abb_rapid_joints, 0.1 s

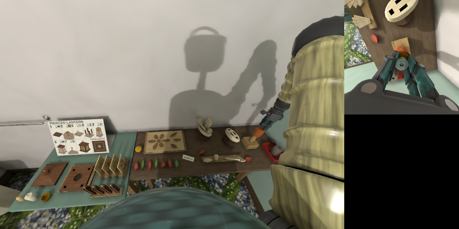R joints 124 25 -37 86 30 -40 59, 636 -750 260, 1 1 -100, 83 -55 1, 26. Torso joints 844. Camera 132 -9 917, 72 -7 -69, -9 -100 0
MoveAbsJ [123.6,25.2,-36.8,86.0,30.4,-39.5,58.8], vmax, fine, tool0;
g_MoveTo 25.7;
Set_torso [843.8];

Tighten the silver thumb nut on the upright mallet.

MoveAbsJ [120.1,21.6,-40.8,85.9,39.7,-42.3,80.5], vmax, fine, tool0;
g_MoveTo 16.8;
